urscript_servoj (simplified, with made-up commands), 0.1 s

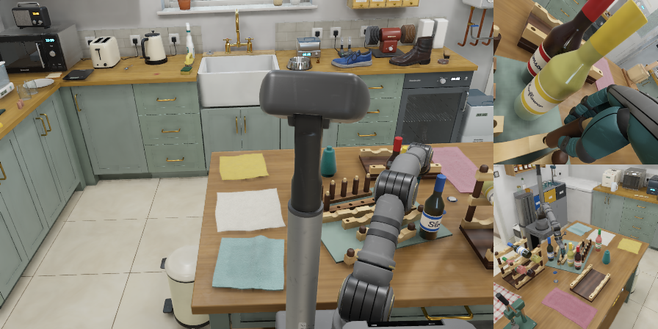R joints 28 45 -5 62 3 37 1, 599 -306 118, -1 0 -100, 84 -54 -1, 14, tips 13 26 104, 20 52 105, 5 53 105. Torso joints 579. Base. Camera -539 232 908, 86 2 -51, 0 -100 -4
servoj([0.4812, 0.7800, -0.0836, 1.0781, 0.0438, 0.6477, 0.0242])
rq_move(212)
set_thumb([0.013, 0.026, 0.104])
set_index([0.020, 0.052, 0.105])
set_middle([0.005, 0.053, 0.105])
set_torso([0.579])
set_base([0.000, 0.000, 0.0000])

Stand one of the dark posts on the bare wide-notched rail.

servoj([0.4873, 0.8541, -0.0944, 1.0180, 0.0441, 0.6261, 0.0396])
rq_move(254)
set_thumb([0.014, 0.040, 0.100])
set_index([0.019, 0.046, 0.103])
set_middle([0.005, 0.045, 0.102])
